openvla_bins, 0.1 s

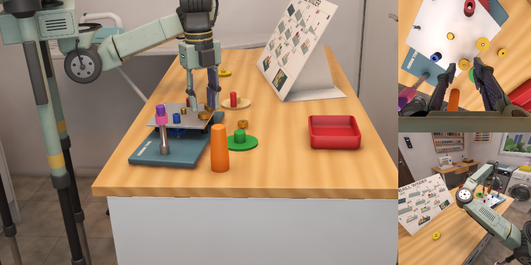R 10 -71 1116, 7 92 39, 91 -22 36, 38. Base. Camera 473, -6 -92 -40

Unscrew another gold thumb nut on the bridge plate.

128 132 129 128 128 128 80 128 128 128
